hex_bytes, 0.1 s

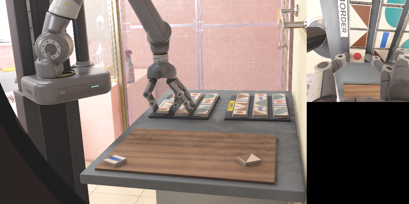R 17 431 1514, 2 100 -1, 96 -2 -28, 43, tips 0 -35 176, 30 105 171, 0 31 178, -30 105 171. Base. Camera 472, -1 26 96, 100 6 0

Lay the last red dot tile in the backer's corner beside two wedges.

8007FD824800800800D16800800800800800800800800800800800800800800800
